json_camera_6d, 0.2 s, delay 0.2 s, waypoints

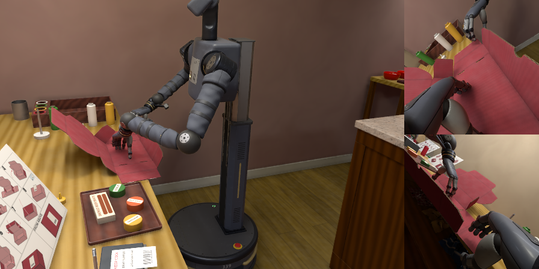R -366 -35 1883, -31 95 -2, -54 -20 -82, 46, tips 15 16 125, 21 78 125, 4 77 125, -13 78 122, -27 80 109. L -362 82 1616, -5 92 39, 50 36 -79, 96, tips 15 11 122, 21 -106 124, 4 -106 125, -13 -107 122, -28 -103 103. Base. Camera 1480, 2 -93 -37
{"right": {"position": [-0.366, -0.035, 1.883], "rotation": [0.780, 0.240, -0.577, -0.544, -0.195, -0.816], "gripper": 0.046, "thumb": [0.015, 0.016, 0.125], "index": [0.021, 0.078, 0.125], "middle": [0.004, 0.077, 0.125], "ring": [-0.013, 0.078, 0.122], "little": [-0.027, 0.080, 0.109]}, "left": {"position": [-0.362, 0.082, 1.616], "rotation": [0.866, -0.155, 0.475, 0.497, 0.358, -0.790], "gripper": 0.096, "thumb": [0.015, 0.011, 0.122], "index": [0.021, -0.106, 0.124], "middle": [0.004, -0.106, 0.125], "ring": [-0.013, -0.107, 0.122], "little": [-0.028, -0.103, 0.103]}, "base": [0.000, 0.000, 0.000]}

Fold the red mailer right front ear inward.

{"right": {"position": [-0.287, -0.026, 1.904], "rotation": [0.780, 0.243, -0.576, -0.541, -0.199, -0.817], "gripper": 0.047, "thumb": [0.015, 0.016, 0.124], "index": [0.021, 0.078, 0.126], "middle": [0.004, 0.078, 0.125], "ring": [-0.013, 0.078, 0.122], "little": [-0.027, 0.080, 0.109]}, "left": {"position": [-0.359, 0.096, 1.618], "rotation": [0.868, -0.162, 0.469, 0.496, 0.333, -0.802], "gripper": 0.087, "thumb": [0.013, 0.007, 0.123], "index": [0.021, -0.105, 0.125], "middle": [0.005, -0.097, 0.128], "ring": [-0.013, -0.106, 0.122], "little": [-0.028, -0.104, 0.103]}, "base": [0.000, 0.000, 0.000]}
